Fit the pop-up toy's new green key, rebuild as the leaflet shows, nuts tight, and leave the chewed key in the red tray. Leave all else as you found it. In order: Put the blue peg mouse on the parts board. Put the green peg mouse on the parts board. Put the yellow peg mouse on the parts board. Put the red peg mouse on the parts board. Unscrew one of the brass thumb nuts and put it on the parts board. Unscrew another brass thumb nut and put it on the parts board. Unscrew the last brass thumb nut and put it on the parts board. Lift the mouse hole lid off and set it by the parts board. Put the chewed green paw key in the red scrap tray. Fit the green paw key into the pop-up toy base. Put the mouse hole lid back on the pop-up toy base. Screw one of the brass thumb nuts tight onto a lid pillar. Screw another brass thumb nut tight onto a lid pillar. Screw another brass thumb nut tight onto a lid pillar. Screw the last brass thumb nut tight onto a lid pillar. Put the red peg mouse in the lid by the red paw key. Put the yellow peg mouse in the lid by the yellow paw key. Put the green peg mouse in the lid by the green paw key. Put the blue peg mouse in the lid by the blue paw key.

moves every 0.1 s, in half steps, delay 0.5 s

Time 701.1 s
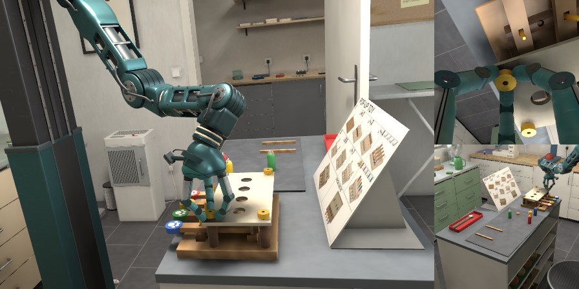C516 R487590426501600500592499540020t500480652i515509651m484509651e451523475

R499500501500382500500
R499500501499384499500
R499500501499382499500i502501500m498501500
R497500500499382499500t500499500i503502500
R499500499499384499500t500501501i499500501m500500501
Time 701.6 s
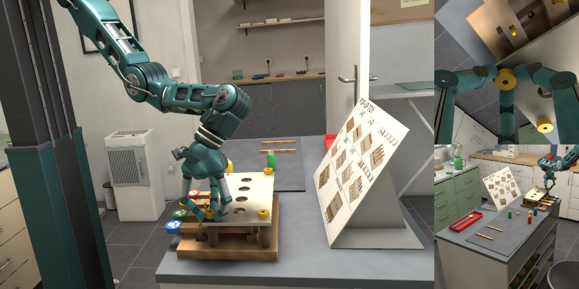C516 R487590426501600501593499536024t500478652i516509652m482510652e452522474

R500500500499384499500t500503501i497498501m503498501
R500500500499390499500t500504501
R499500499499424499500t500505500i496498500m504498500
R499500499499472499500t500503499i497498499m503499499
R500502500501530499500t500505497i493496496m506496497
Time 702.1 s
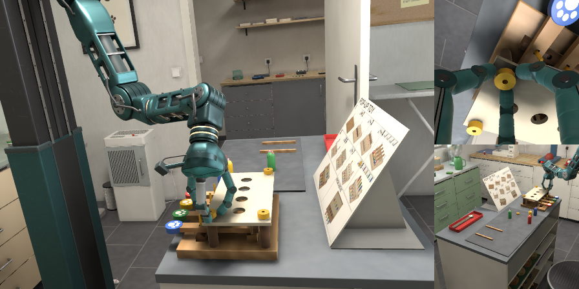C516 R486589427500600501513499599029t500477652i519511652m480511652e438534485

R501502501501578499500t500508496i489494494m510494495
R501500501500606500500
R501500501499616501500t500508496m510494495
R500500500501618501500t500509496i490494495
R500500500501618501500
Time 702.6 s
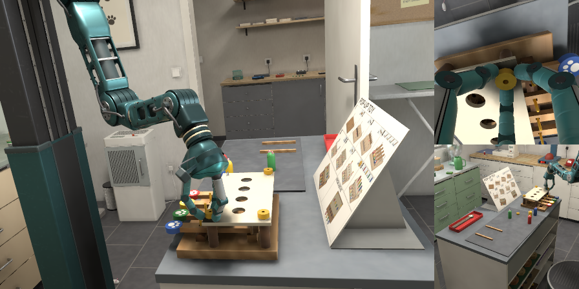C516 R486589426500600500442500581022t500480653i517510653m483510653e430537488

R500500500500618503500
R500500500500618503500
R500500500501618501500
R499500499500616500500t500507497i491495495m509495495
R497500500501584501500t500503499i496498498m504498498
